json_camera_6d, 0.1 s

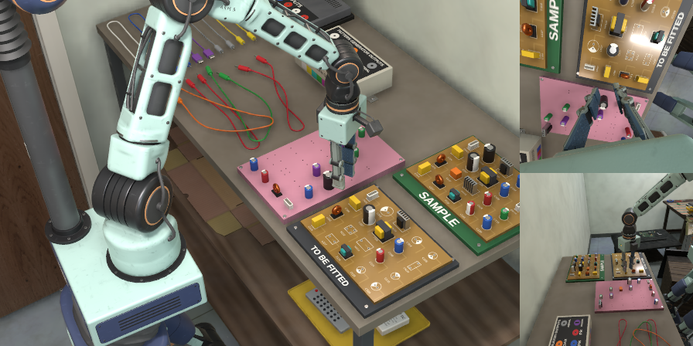R 173 1 1792, 8 73 68, -52 61 -60, 31. Camera 1312, -7 -73 -68
{"arm": {"position": [0.173, 0.001, 1.792], "rotation": [0.853, 0.304, -0.424, -0.516, 0.612, -0.600], "gripper": 0.031}}

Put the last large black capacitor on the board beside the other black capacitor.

{"arm": {"position": [0.149, -0.021, 1.820], "rotation": [0.955, 0.140, -0.260, -0.285, 0.669, -0.686], "gripper": 0.031}}
